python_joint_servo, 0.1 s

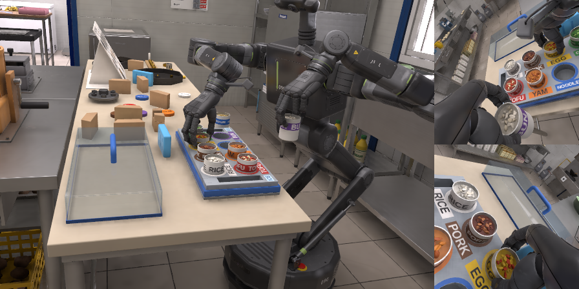R joints 105 -1 -91 73 61 -75 70, 586 127 60, 0 0 -100, 99 17 0, 44, tips 16 16 125, 24 75 126, 6 75 126, -10 43 56, -22 41 51. L joints 106 80 -68 131 80 -87 50, 421 311 154, 0 0 -100, -100 0 0, 44, tips 15 -16 124, 24 -76 126, 6 -75 125, -10 -43 56, -22 -42 51. Torso joints 175. Base. Camera 1167 975 457, -56 -74 -37, -81 58 8
right.servo_j([1.832, -0.025, -1.590, 1.282, 1.058, -1.314, 1.215])
right.gripper.move(0.044)
right.move_thumb(0.016, 0.016, 0.125)
right.move_index(0.024, 0.075, 0.126)
right.move_middle(0.006, 0.075, 0.126)
right.move_ring(-0.010, 0.043, 0.056)
right.move_little(-0.022, 0.041, 0.051)
left.servo_j([1.847, 1.388, -1.185, 2.278, 1.400, -1.519, 0.868])
left.gripper.move(0.044)
left.move_thumb(0.015, -0.016, 0.124)
left.move_index(0.024, -0.076, 0.126)
left.move_middle(0.006, -0.075, 0.125)
left.move_ring(-0.010, -0.043, 0.056)
left.move_little(-0.022, -0.042, 0.051)
torso.move(0.175)
base.move(0.000, 0.000, 0.000)

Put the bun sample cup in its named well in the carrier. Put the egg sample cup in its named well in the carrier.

right.servo_j([1.833, -0.019, -1.588, 1.290, 1.058, -1.316, 1.217])
right.gripper.move(0.029)
right.move_thumb(0.018, 0.043, 0.119)
right.move_index(0.023, 0.061, 0.123)
right.move_middle(0.005, 0.062, 0.122)
right.move_ring(-0.010, 0.042, 0.056)
left.servo_j([1.848, 1.387, -1.185, 2.277, 1.400, -1.521, 0.868])
left.gripper.move(0.029)
left.move_thumb(0.016, -0.043, 0.118)
left.move_index(0.022, -0.061, 0.123)
left.move_middle(0.006, -0.062, 0.121)
left.move_little(-0.022, -0.042, 0.050)
